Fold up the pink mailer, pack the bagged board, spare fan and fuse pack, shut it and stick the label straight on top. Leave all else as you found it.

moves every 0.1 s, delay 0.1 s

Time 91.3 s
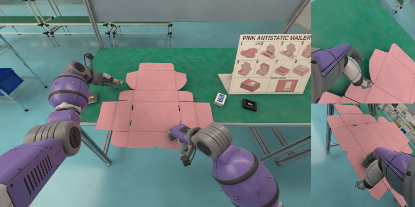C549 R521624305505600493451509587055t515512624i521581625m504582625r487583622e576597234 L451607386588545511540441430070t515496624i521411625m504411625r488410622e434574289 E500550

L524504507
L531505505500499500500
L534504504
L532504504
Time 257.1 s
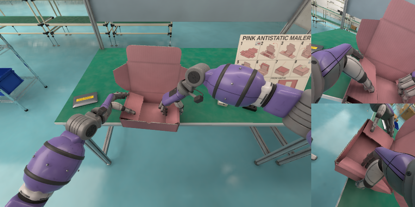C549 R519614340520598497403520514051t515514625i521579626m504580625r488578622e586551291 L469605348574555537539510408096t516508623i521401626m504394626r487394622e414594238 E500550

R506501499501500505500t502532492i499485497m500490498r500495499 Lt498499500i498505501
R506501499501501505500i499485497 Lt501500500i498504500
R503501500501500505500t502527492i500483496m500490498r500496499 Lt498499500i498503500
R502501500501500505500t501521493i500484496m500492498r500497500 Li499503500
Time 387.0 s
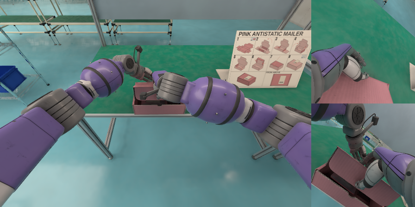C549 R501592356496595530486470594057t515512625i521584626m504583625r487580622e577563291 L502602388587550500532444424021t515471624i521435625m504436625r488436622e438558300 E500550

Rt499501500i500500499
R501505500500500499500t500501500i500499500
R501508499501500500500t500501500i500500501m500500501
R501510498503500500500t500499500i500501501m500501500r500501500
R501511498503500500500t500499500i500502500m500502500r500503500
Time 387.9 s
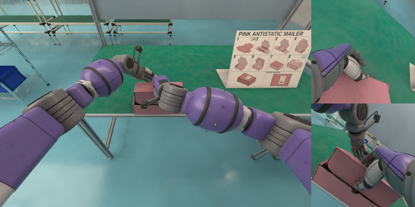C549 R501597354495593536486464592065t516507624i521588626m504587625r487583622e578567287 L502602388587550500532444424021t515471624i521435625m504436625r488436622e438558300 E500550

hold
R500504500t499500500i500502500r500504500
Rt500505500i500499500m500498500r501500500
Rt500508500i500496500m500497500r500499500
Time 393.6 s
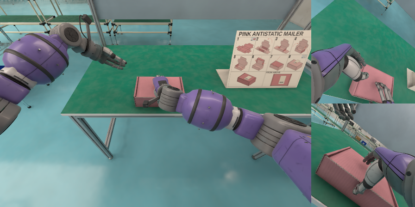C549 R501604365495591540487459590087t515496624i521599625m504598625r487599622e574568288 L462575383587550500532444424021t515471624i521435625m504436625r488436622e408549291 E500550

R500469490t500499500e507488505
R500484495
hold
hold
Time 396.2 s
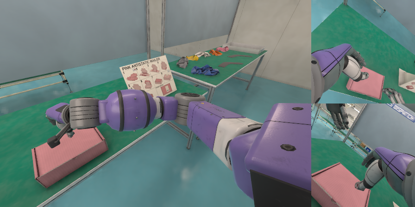C535 R417575334462590521421457544055t515511624i521580625m504582625r487585622e525557332 L371555315563550559576444466021t515471624i521435625m504436625r488436622e391544214 E457535

R510452530500482503500t500510500i500495500m500495500r500488500 L501457500
R510450531500482503500t500503500i500496500m500495500r500494500 L501471500
R510451531500482503500t500502500r500496500 L500489500
R510450531500482503500t500502500m500499500
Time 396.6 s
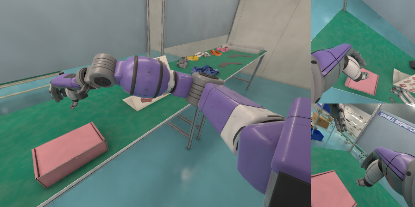C535 R420555346456589511414454522036t515521624i521571625m504572625r487572622e535542337 L371541315564550559576444466021t515471624i521435625m504436625r488436622e391535217 E457535

R509451531501483503500t501514497i500493499m500497499
R508459525501485503500t500502500i500499500m500499500
R506468518500488502500i500502500
R504482510500493501500
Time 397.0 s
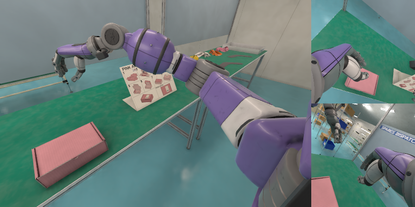C535 R424537357451587502413450502026t515527624i521567625m504570625r487571622e536534338 L371541316564550559576444466021t515471624i521435625m504436625r488436622e391535217 E457535

R501494503
hold
R500501500500500500500
R500501500
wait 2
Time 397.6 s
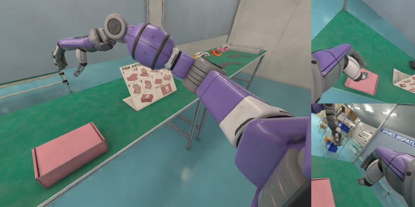C535 R425534358450587500413450499032t515523624i521571625m504570625r487571622e533533338 L371541316564550559576444466021t515471624i521435625m504436625r488436622e391535217 E457535

B501499500
R500500500 B502497499
B504494499
B505492499
B507489499
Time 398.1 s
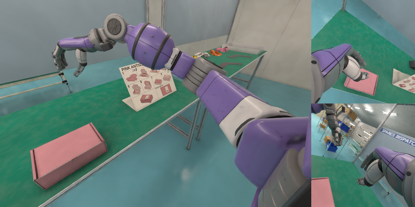C535 R425534359450587500413450499032t515523624i521571625m504570625r487571622e533533337 L371541316564550559576444466021t515471624i521435625m504436625r488436622e391535217 E457535

B508487498
B510485497
B511482497
B513480497
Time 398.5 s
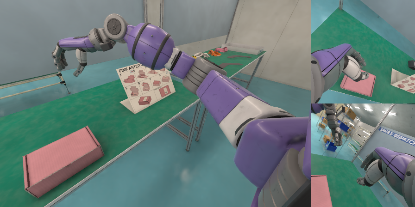C535 R425534358450587500413450499032t515523624i521571625m504570625r487571622e533533337 L371541316564550559576444466021t515471624i521435625m504436625r488436622e391535216 E457535

B514478497
B515476496
B516474496
B518472495
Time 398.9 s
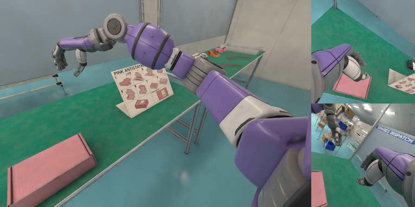C535 R425534359450587500413450499032t515523624i521571625m504570625r487571622e533533336 L371541316564550559575444466021t515471624i521435625m504436625r488436622e391535216 E457535

B519471495
B520469495
B521467495
B521465494
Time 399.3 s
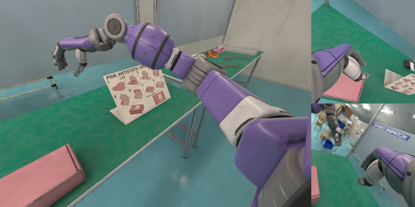C535 R425534359450587500413450499032t515523624i521571625m504570625r487571622e533533336 L371541316564550559575444466021t515471624i521435625m504436625r488436622e391535215 E457535

B522464494
B524462494
B525461494
B525460493
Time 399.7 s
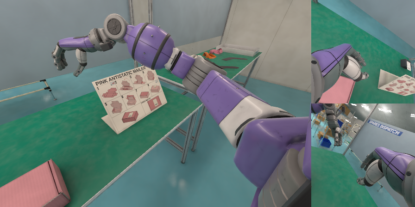C535 R425534359450587500413450499032t515523624i521571625m504570625r487571622e533533336 L371541316564550559576444466021t515471624i521435625m504436625r488436622e390535215 E457535

B525460493
B526459493
B527458494
B527458494
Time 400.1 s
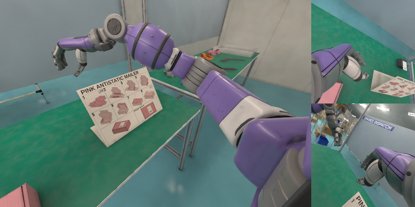C535 R425534359450587500413450499032t515523624i521571625m504570625r487571622e532533336 L371541316564550559576444466021t515471624i521435625m504436625r488436622e390535215 E457535

B526458493
B527457493
B527457493
B527457493
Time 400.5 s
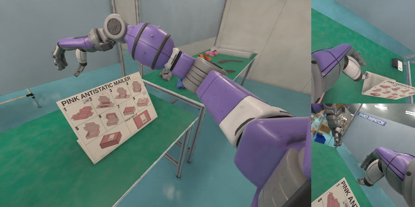C535 R425534358450587500413450499032t515523624i521571625m504570625r487571622e532533335 L371541316564550559576444466021t515471624i521435625m504436625r488436622e390535215 E457535

B527457493
B527457493
B527458493
B525459493
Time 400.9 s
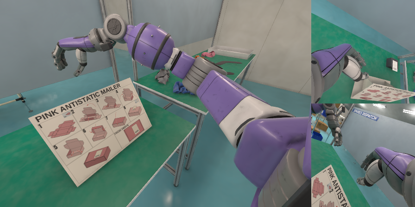C535 R425534358450587500413450499032t515523624i521571625m504570625r487571622e532533335 L371541316564550559576444466021t515471624i521435625m504436625r488436622e390535215 E457535

B525460494
B525460494
B525461494
B524462493
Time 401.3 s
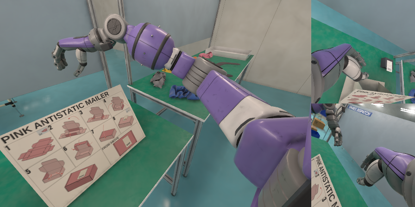C535 R425534358450587500413450499032t515523624i521571625m504570625r487571622e532533336 L371541316564550559576444466021t515471624i521435625m504436625r488436622e390535215 E457535

B523464494
B522465494
B521467495
B520467495
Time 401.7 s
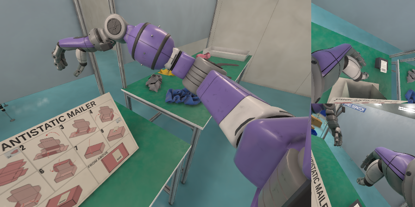C535 R425534358450587500413450499032t515523624i521571625m504570625r487571622e533533336 L371541316564550559576444466021t515471624i521435625m504436625r488436622e391535215 E457535

B519469495
B518471495
B517474496
B515476496
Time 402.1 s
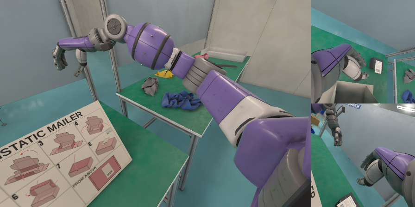C535 R425534358450587500413450499032t515523624i521571625m504570625r487571622e533533336 L371541316564550559576444466021t515471624i521435625m504436625r488436622e391535216 E457535

B514478496
B513479497
B512482497
B510484497
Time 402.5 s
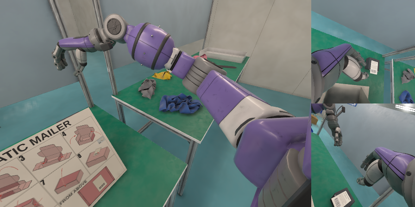C535 R425534358450587500413450499032t515523624i521571625m504570625r487571622e533533336 L371541316564550559576444466021t515471624i521435625m504436625r488436622e391535216 E457535

B509486498
B507489499
B506492499
B504494498
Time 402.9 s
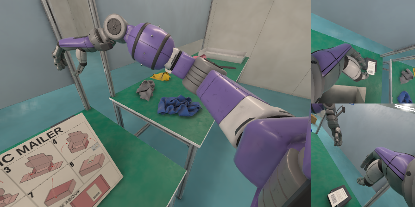C535 R425534358450587499413450499032t515523624i521571625m504570625r487571622e533533337 L371541315564550559576444466021t515471624i521435625m504436625r488436622e391535217 E457535

B503496499
hold
hold
hold
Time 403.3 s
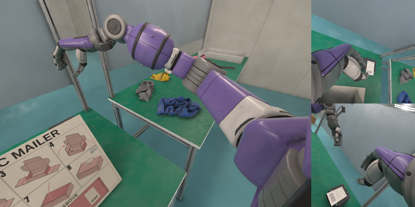C535 R425534358450587499413450499032t515523624i521571625m504570625r487571622e533533337 L371541316564550559576444466021t515471624i521435625m504436625r488436622e391535217 E457535

E503500
E521498
E551494
E583490
